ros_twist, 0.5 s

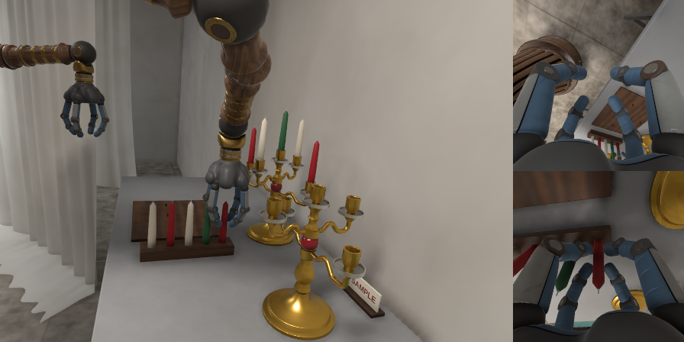R 652 -282 104, 0 0 -100, 25 -97 0, 35, tips 0 -28 179, 26 0 178, 0 27 178, -27 0 178. L 471 360 259, 0 0 -100, 66 75 0, 59, tips 0 40 179, 39 0 179, 0 -39 179, -39 0 179. Camera 93 -936 468, 69 68 -24, 71 -69 11

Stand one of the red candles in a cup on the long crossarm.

right_twist: {linear: {x: 0.000, y: 0.000, z: 0.000}, angular: {x: 0.00, y: 0.00, z: 0.02}}
right_gripper: {position: 0.020}
right_thumb: {thumb_x: 0.000, thumb_y: 0.019, thumb_z: 0.001}
right_index: {index_x: -0.014, index_y: 0.000, index_z: 0.000}
right_middle: {middle_x: 0.000, middle_y: -0.017, middle_z: 0.001}
right_ring: {ring_x: 0.015, ring_y: 0.000, ring_z: 0.000}
left_twist: {linear: {x: 0.000, y: 0.000, z: 0.000}, angular: {x: 0.00, y: 0.00, z: 0.00}}
left_gripper: {position: 0.059}
left_thumb: {thumb_x: 0.000, thumb_y: 0.000, thumb_z: 0.000}
left_index: {index_x: 0.000, index_y: 0.000, index_z: 0.000}
left_middle: {middle_x: 0.000, middle_y: 0.000, middle_z: 0.000}
left_ring: {ring_x: 0.000, ring_y: 0.000, ring_z: 0.000}
